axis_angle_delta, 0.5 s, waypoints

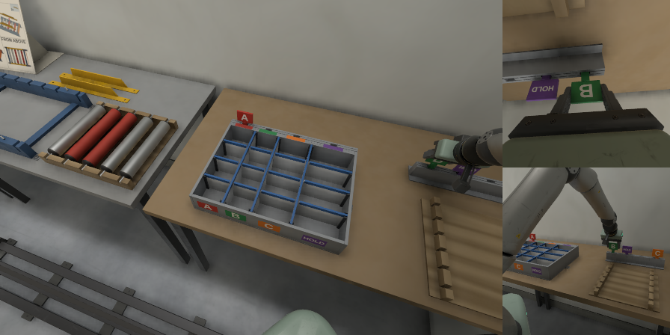R 672 295 85, 45 35 -82, -62 78 0, 53. Base. Camera -28 212 634, 32 50 -80, 84 -54 0

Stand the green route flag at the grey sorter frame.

position: -4.1 4.4 5.8; gripper: 4.4
base: 0.0 0.0 0.0
